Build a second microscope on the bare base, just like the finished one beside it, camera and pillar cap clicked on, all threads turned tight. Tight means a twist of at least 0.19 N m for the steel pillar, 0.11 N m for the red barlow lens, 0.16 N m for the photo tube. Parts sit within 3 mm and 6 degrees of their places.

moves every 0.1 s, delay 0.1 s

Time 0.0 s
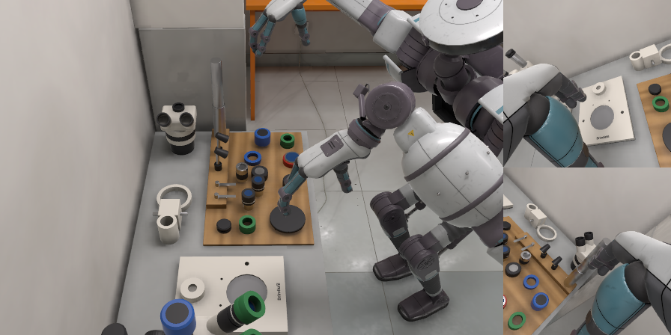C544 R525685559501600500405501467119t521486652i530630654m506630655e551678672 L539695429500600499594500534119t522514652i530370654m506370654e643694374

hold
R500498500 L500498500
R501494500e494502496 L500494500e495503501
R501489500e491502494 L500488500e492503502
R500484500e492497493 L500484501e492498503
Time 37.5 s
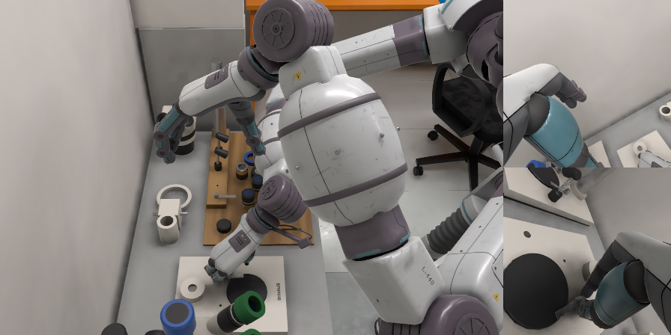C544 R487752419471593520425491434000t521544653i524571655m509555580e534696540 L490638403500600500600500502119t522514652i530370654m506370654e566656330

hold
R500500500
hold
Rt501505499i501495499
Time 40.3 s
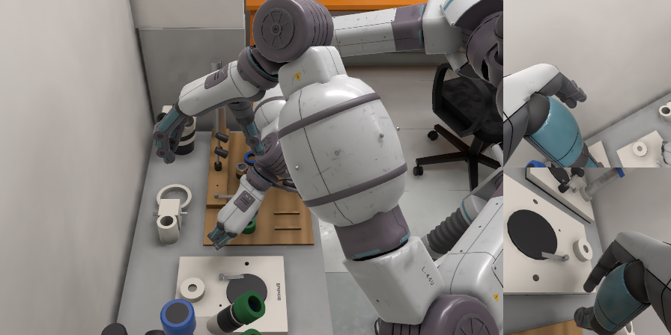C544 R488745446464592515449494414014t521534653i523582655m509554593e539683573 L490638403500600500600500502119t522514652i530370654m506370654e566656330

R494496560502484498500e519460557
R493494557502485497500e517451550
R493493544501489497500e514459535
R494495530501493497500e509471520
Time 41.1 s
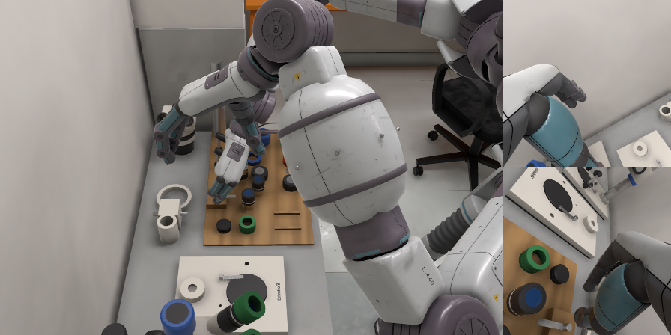C544 R483741476465593508474499403014t521534653i523582655m509554593e547649596 L490638403500600500600500502119t522514652i530370654m506370654e566656330

R494498519501495497500e493425480
R494502517501496497500e493436475
R493506511e495465482
R497512505e496493491
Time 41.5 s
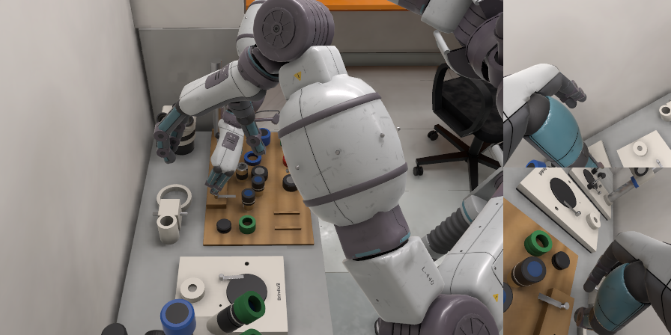C544 R481742483467594507479500402014t521534653i523582655m509554593e545626589 L490638403500600500600500502119t522514652i530370654m506370654e565656330

R501510501
hold
R500500500
hold
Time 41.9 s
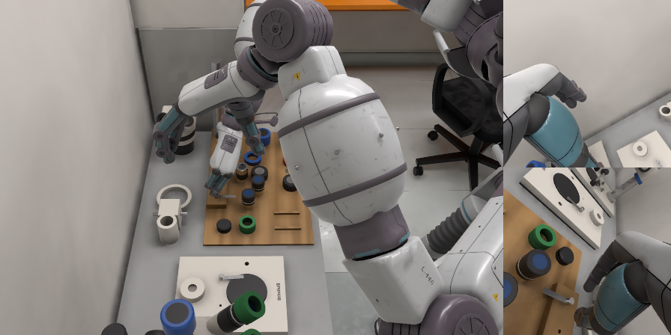C544 R481744483467594507479500402014t521534653i523582655m509554593e544627588 L490638403500600499600500502119t522514652i530370654m506370654e566656330

R500503499
R501511499
R501518500499499500500
R500520501
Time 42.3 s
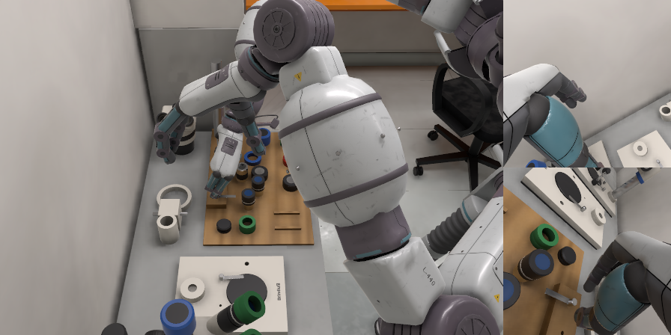C544 R481748483467594507480500402014t521534653i523582655m509554593e543630588 L490638403500600500600500502119t522514652i530370654m506370654e566656330

R499515500
R500508500
hold
hold
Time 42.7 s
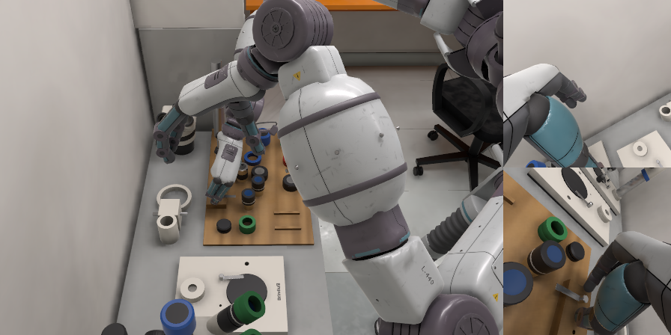C544 R481752483467594506480500402014t521534653i523582655m509554593e543634588 L490638403500600500600500502119t522514652i530370654m506370654e566656330

hold
Rt501502500i500499500
Rt500505500i500496500
hold
Rt500504500i500501500
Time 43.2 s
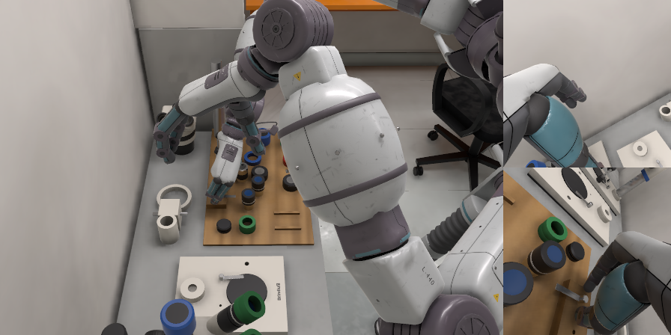C544 R481752483467594506480499402010t521537653i523581655m509554593e543634588 L490638403500600500600500502119t522514652i530370654m506370654e566656330

R500501500t500504500
Rt500504500
Rt500504500
Rt500504500
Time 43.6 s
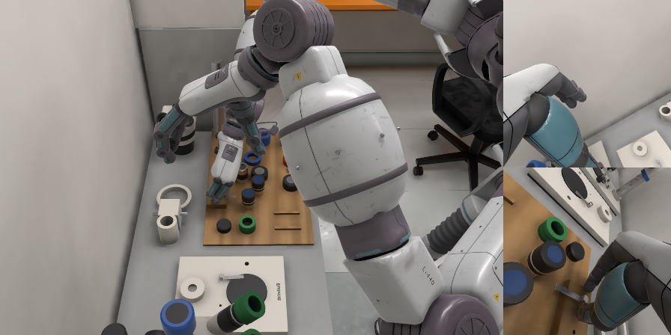C544 R481752483467594506480499402006t521542653i523582654m509554593e543634588 L490638403500600500600500502119t522514652i530370654m506370654e566656330

Rt500504500
Rt500504500
Rt500504500
Rt501501499i500499500
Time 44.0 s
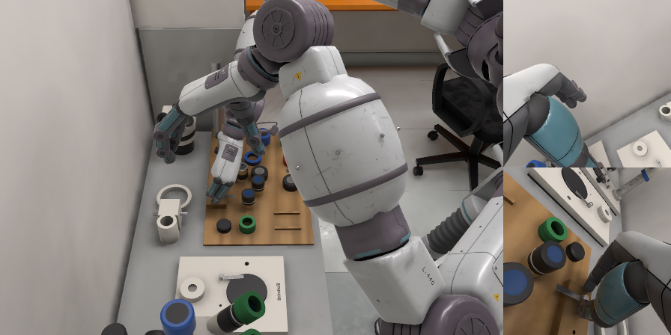C544 R481752483467594506480499402003t521545654i523582655m509554593e543634588 L490638403500600500600500502119t522514652i530370654m506370654e566656330

Rt501505498i500495499m500500498
Rt501508497i501491498m500499496
Rt501509497i501491498
Rt501509497m500500496
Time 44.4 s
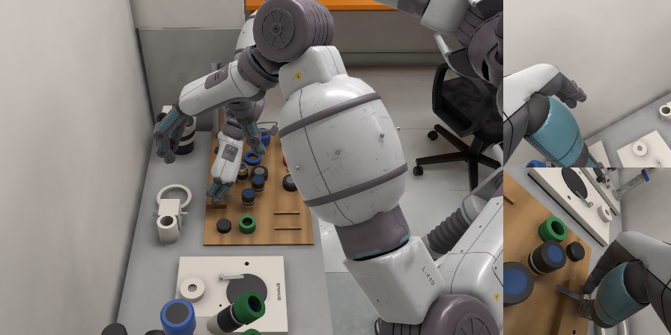C544 R481752483467594506480499402000t521546652i524575653m509553590e543635589 L490638403500600500600500502119t522514652i530370654m506370654e566656330

Rm500500496
Rm500500496
Ri500496499m500500496
R500498499m500500496
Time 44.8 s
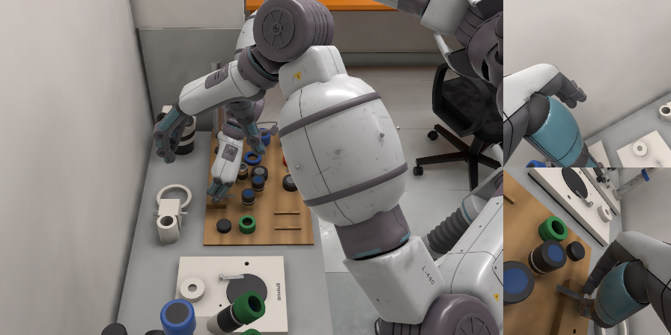C544 R481752483467594506480499402000t521547652i524575653m509554585e543635589 L490638403500600500600500502119t522514652i530370654m506370654e566656330

R500493499m500500496
R500487497t501508498m500500496
R500483494t501507498m500501497
R499485486t501503500i500499500
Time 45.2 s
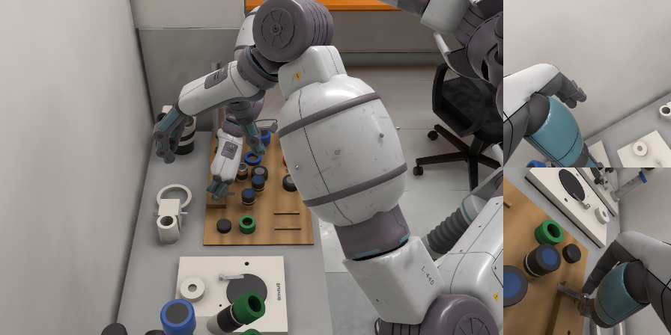C544 R481748482467594506480499402000t521548652i524576654m509554580e543631588 L490638403500600500600500502119t522514652i530370654m506370654e566656330

R497487471500501499500t501501500i500501500m500502500
R496491457m500501501
R497493445500501500500i500498500m500500502
R498493439499501500500m500500502
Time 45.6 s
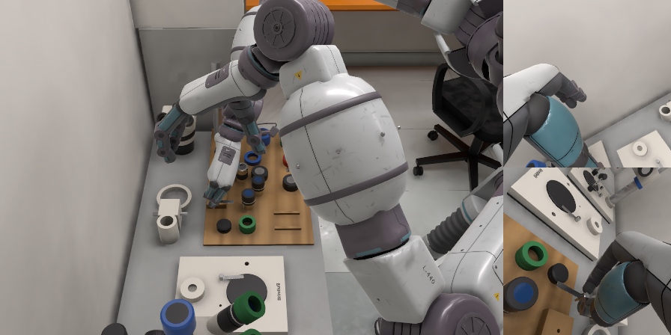C544 R480744466468595507479500402000t522548652i524578654m509555580e537631577 L490638403500600499600500502119t522514652i530370654m506370654e566656330

R499493438499501500500t500502499i500496499e480509457
R501493438499501500500t500504499i501496499e481508453
R504495438499502500500t500505499i501495499m500500499e483511453
R506496438t500506499i501495499m500500498
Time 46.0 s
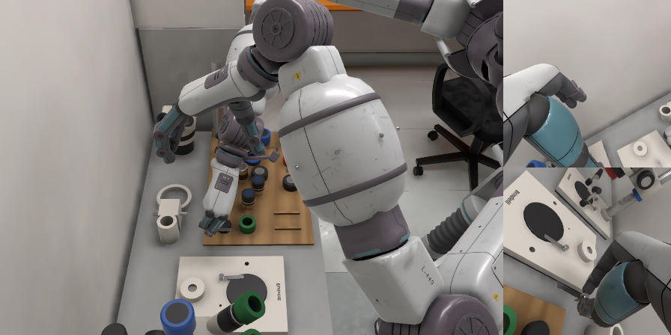C544 R480741440469595506477499403000t521548652i524577654m509555582e529634558 L490638403500600499600500502119t522514652i530370654m506370654e566656330

R508497438500501501500t501507498i501493498
R510498439500502501500m500500498
R512502440500502502500
R512505446500501502500t501508498i501492498
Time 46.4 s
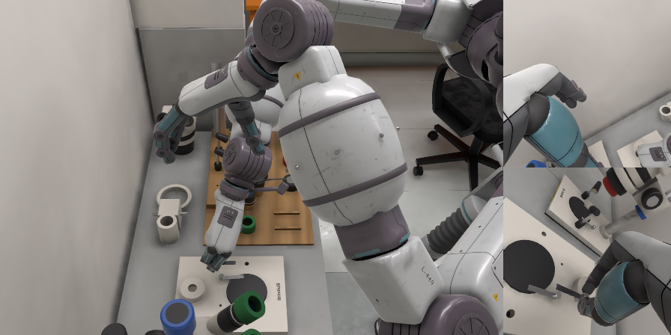C544 R484741415469595508474500403000t521548653i524576654m509555579e525639538 L490638403500600499600500502119t522514652i530370654m506370654e566656330

R510510458
R506514472500500501500
R503517487i501493498m500501500
R501515497t501507498i501494498
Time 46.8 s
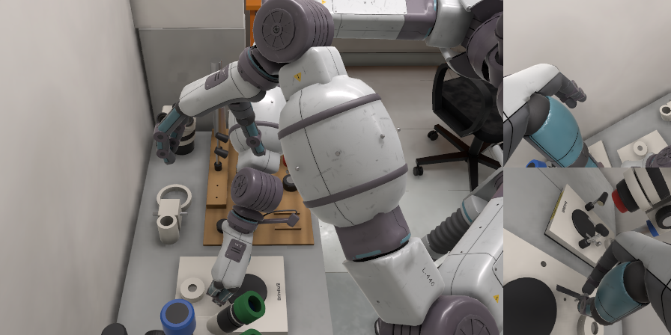C544 R487746402468594509474500403000t521549653i524576654m509555579e524645525 L490638403500600500600500502119t522514652i530370654m506370654e566656330

Rt501505498i501495498
R500502501t500502499i500498499
R500500500m500499502
Rm500499503
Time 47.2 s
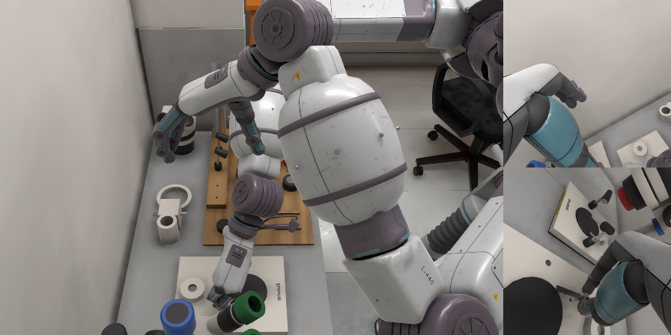C544 R487748402467594508474499403000t521548653i524576654m509556579e524647526 L490638403500600500600500502119t522514652i530370654m506370654e566656330

R500501500499501500500
R500501501496502499500
R499501502493503498500
R499502502493503498500
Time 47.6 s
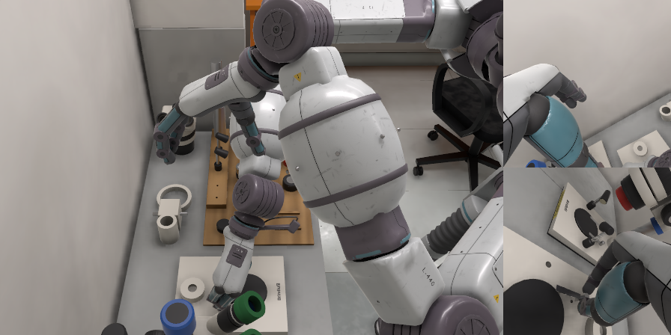C544 R487748402469595504472495404000t521548653i524576654m509555582e524651529 L490638403500600500600500502119t522514652i530370654m506370654e566656330

R500504502
R501502500498501500500
R501500499499500500500
hold
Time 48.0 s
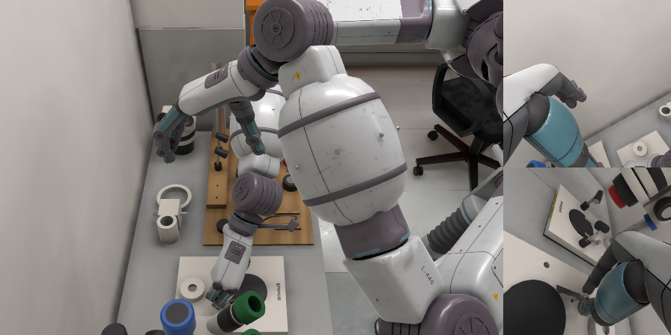C544 R487749402470595501470491405000t521548653i524576654m509555582e524654531 L490638403500600500600500502119t522514652i530370654m506370654e566656330

hold
R500501500
R500502500500499501500
R500503500
R500504500
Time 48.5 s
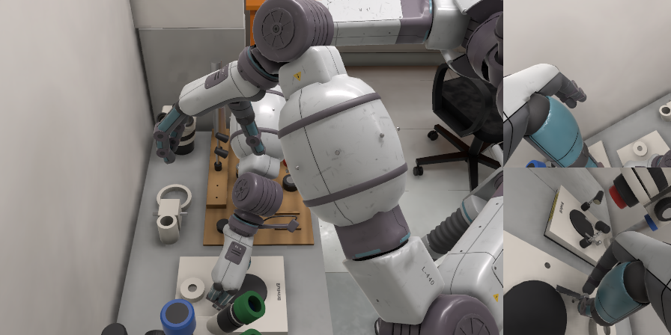C544 R487750402469595501471491405000t521548653i524576654m509555582e524654531 L490638403500600500600500502119t522514652i530370654m506370654e566656330

R500504500
R500503500
R500503500
R500503500
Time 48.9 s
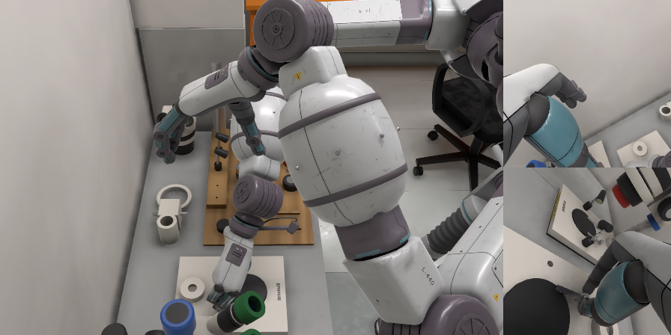C544 R487751402469595501471491405000t521548653i524576654m509555582e524656531 L490638403500600500600500502119t522514652i530370654m506370654e566656330

hold
hold
hold
R500502500
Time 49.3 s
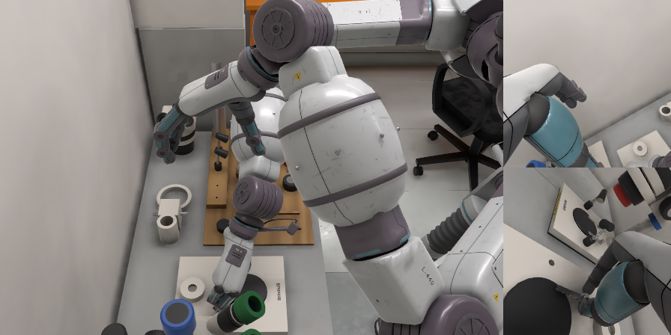C544 R487752402469595501471491405000t521548653i524576654m509555582e524656531 L490638403500600500600500502119t522514652i530370654m506370654e566656330

R500505500
R500506500
R499505500
Rt502503500i500497500m500500501
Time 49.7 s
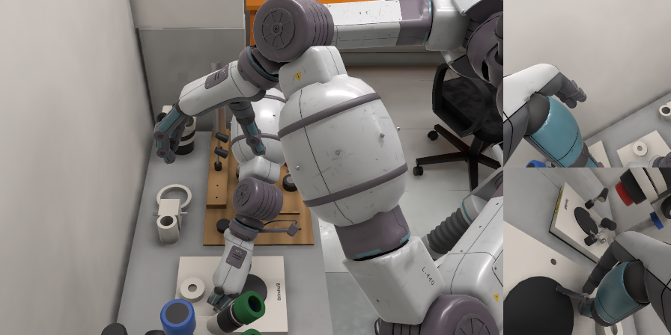C544 R487753402469595501471491405000t520548653i524576654m509555582e524657531 L490638403500600500600500502119t522514652i530370654m506370654e566656330

R499504501t502504499i500496499
Rt503505499i501494499m500500499
R499504500t502506498i501493498m500500497
Rt502505499i501494499m500500498
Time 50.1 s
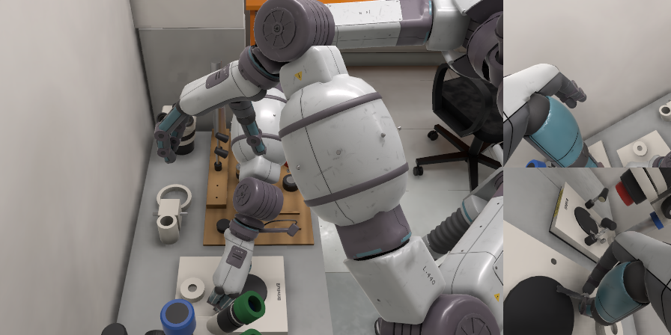C544 R487753403469595501471491405000t520549653i524576654m509555582e524657531 L490638403500600500600500502119t522514652i530370654m506370654e566656330

R499503500t501502500i500498500m500500501
Rt500499500i500501500
R499502500i500501500m500500502
R499501500t500498500i500501500
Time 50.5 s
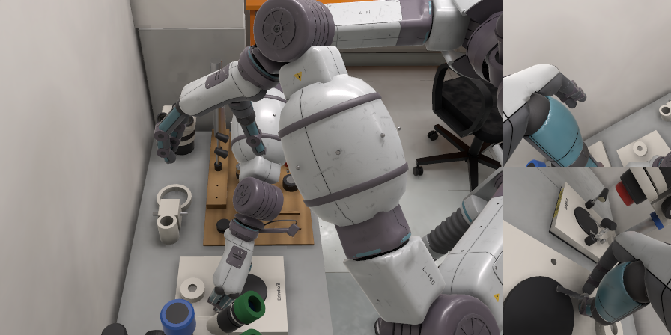C544 R487753402469595501471491405000t520548653i524578655m509555582e524657531 L490638403500600500600500502119t522514652i530370654m506370654e566656330

Ri500501500
Rt500496500i499503499
Rt501489500i499507499m500500503
Rt502483500i499507500
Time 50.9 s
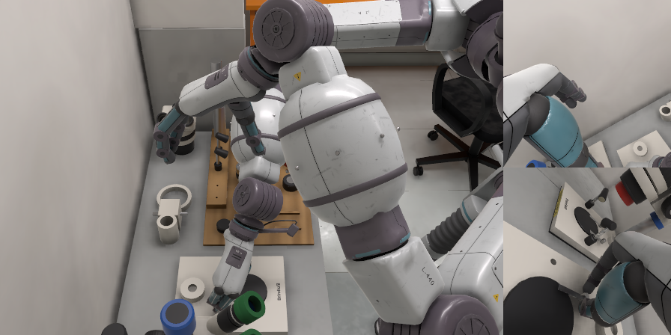C544 R487753402469595501471491405000t520547652i523580654m509555582e524657531 L490638403500600500600500502119t522514652i530370654m506370654e566656330

Rt502483501
Rt502485501i500501501m500500503
Rt502489501i500499501m499500507
Ri500498500m500500503
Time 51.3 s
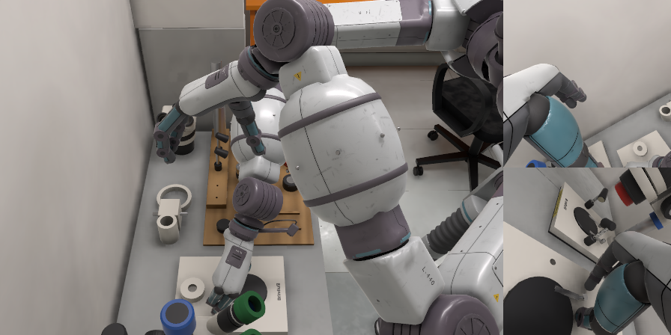C544 R487753402469595501471491405018t520532652i523586655m509555586e524657531 L490638403500600500600500502119t522514652i530370654m506370654e566656330

Ri500497500m500500503 Li502500500m501500500
Rt502496502m500500502 Li503500500m502500500
Rt503498502 Li503500500m503500500
Rt503499502m500500502
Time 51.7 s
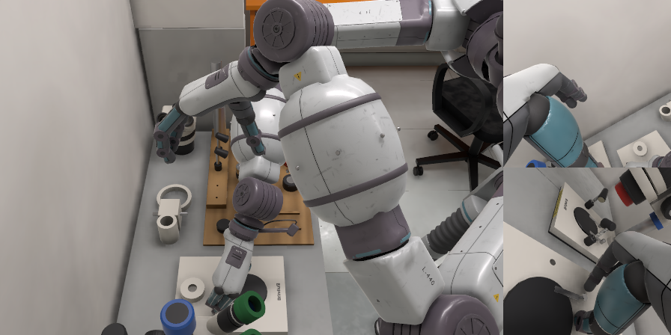C544 R487753402469595501471491405019t521529653i523583655m509555591e524657531 L490638403500600500600500502119t522514652i532371654m507370654e566656330

Rt503499501m500500502
Rt503500501
hold
R500502500t503500500 L499501501t500499500i500504501m500502500
R502495500t503501500e500494501 L497502510t500495501i500508501m500505500e498494502
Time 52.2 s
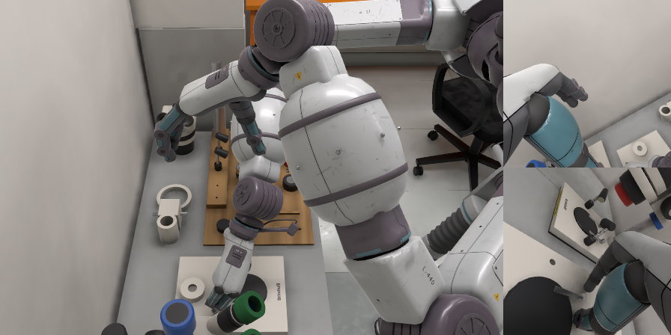C544 R487752403469595501471492405017t521531654i523583655m509554593e524656531 L490638403500600500600500502119t522513652i533371654m509370654e566656330

R505486502 L495505522500501500500t500492501i501511501m500508500e496486503
R507479510t501502500 L492511538500503500500t500490501i501511500m500510500e491481508
R508481522499500499500t498502500 L491518550501503500500t500489501i500510500m500511500e483490516
R506482538499503498500 L489522558501503501500t500489500i500510500m500511500e475501525
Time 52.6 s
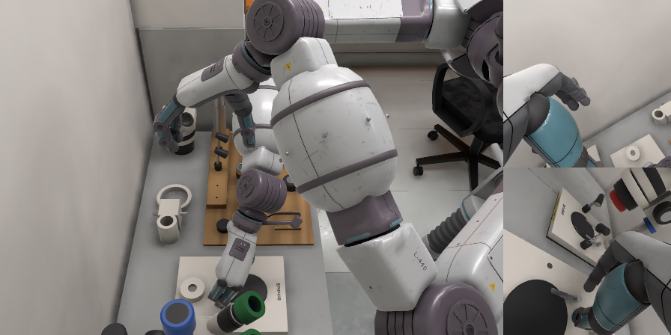C544 R490746406469595501471491405016t523533654i523583655m509555593e524651536 L487642417500600500600500499099t522502653i534386655m509381654e561651334

R505484551498506497500 L489524561501504501500t500489500i500510500m500511500e471508531
R505487560498507496500 L490523562501504501500t500489500i500511500m500511500e470509535
R505490563497508496500 L492521562501503501500t500489500i500511500m500511500e471508537
R506490563498509497500 L494519562500503501500t500489500i500511500m500512500
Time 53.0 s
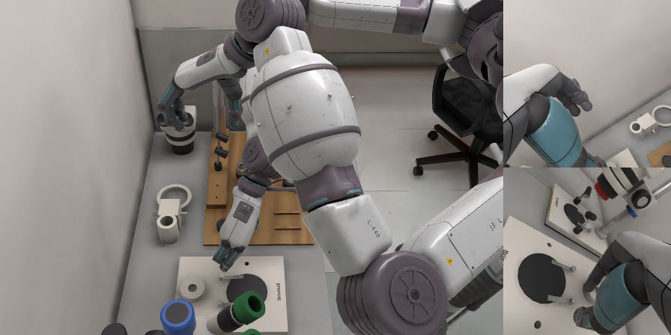C544 R492740429473596500462489408015t522533654i523583655m509555593e529648560 L482652442499600501600501494072t522489653i534399655m509395654e549654348

R507493563498509497500 L495519562500504500500t500490500i500510500m500512500
R507493563498508497500 L496517563500504500500t500491500i500505500m500510500
R506494564498509496500e528494556 L496515563501503500500t500493500i500503500m500505500e476503544
R507494563499509497500e531492553 L497514564501503501500t500498500m500503500e478501546
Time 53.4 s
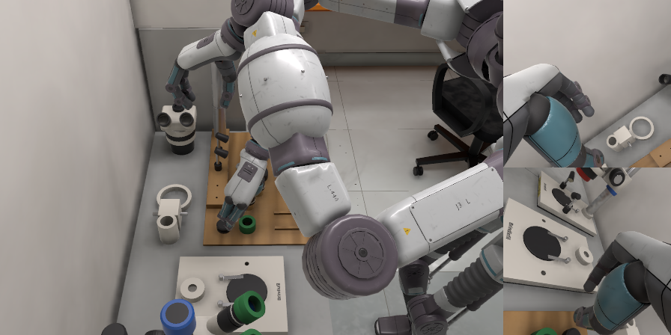C544 R495737455477597500450488414015t522533654i523583655m509555593e539648584 L480659468500600501599500489050t522478653i534407655m509408654e538656366

R507494563499509497500e534494552 L498513563500503501500t500497500e480501547
R508495563499509497500e538496551 L499512564500504501500t500497499i500503499m500503499e481501550
R509496563499509497500e541496549 L499512564500504500500t500499500i500501500m501500500e484500551
R509495562499509498500e544496547 L499510565500503500500e486499552
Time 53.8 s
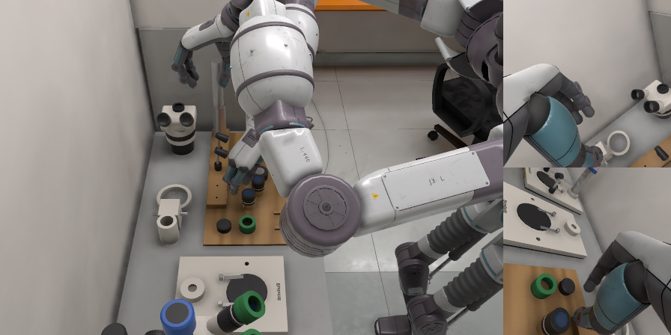C544 R499735481480598500439488422015t522533654i523583655m509555593e555646606 L479664495500600500599501484045t522475653i534410654m509410654e530656387

R509494562499510498500e547496545 L499509565500503500500t500501500e489494552
R511497563499510498500e550498543 L500511564500503500500e491483547
R511495562499510498500 L500509564501503501500e493481547
R512495562499510498500 L501511563501503501500e496491551
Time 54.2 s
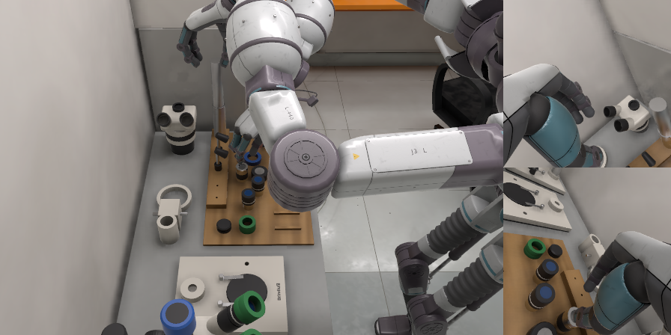C544 R503733507483598501428488431015t522533654i523583655m509555593e576645624 L479668522500600500598500480046t522476653i534409655m510409654e526650408

R513494561499510499500 L501513562500504500500e498500553
R513493561499510499500 L500514553e500501546
R515496562499511499500 L499518542500502501500
R515494561499511499500 L499517523
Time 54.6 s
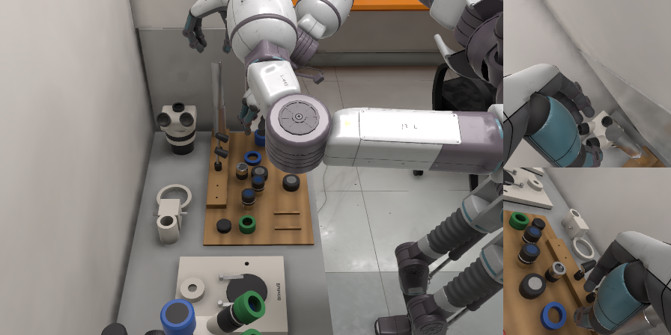C544 R509730533484599501419487443015t522533654i523583655m509555593e601647638 L479674544500600499597499476046t522476653i534409655m510409654e525650428

R516493560499511499500 L500517508
R517493559499512499500 L499512500501500500500m499500500
R518493559499512500500 L499505499
R519492560499512500500
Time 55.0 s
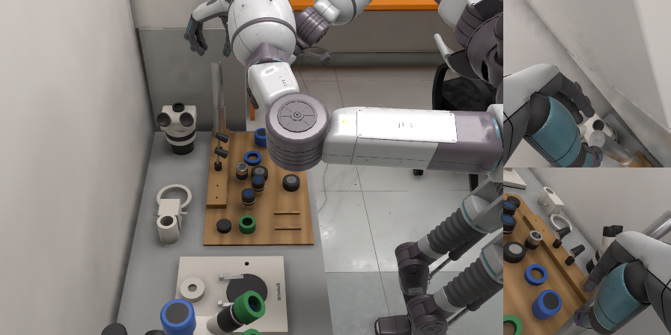C544 R516727558485599501410487457015t522533654i523583655m509555593e629651644 L479679546500600500597500476046t522476653i534409655m509409654e526653430

R521492560499513500500
R522491559499514500500e564513498
R523490557499514500500e562515496
R525489556499514501500e561515493 L500500499
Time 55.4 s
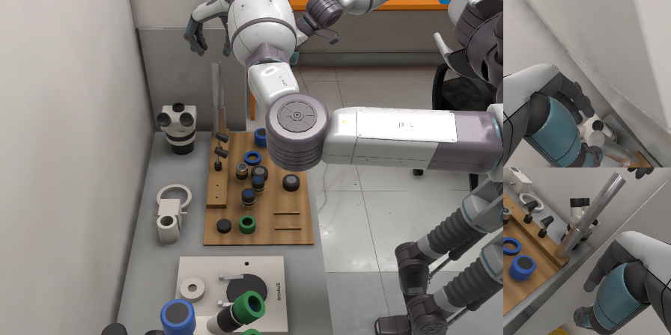C544 R525723582484599502404485476015t522533654i523583655m509555593e656656645 L479679547500600500597500475046t522476653i534409655m509409654e526653430

R527489556498514501500e559512488
R529487555498515501500e558512486
R530485553498516501500e554511484
R530485550498516501500e549510483
